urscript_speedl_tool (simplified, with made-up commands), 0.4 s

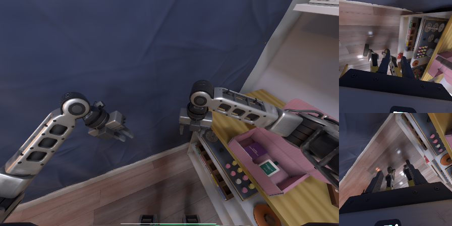R 92 412 260, 0 100 1, 98 0 -17, 69. L -173 405 236, 40 91 7, 90 -40 16, 30. Base. Head 0 48. Camera 1345, 0 74 67, 100 0 0

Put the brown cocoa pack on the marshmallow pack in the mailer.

right: speedl(in_tool([0.000, 0.000, 0.000, 0.00, 0.00, 0.00]), a=5)
right: rq_move(94)
left: speedl(in_tool([0.000, 0.000, 0.000, 0.00, 0.00, 0.00]), a=5)
left: rq_move(185)
set_base([0.064, -0.007, -0.653])
set_head([0.00, 0.00])
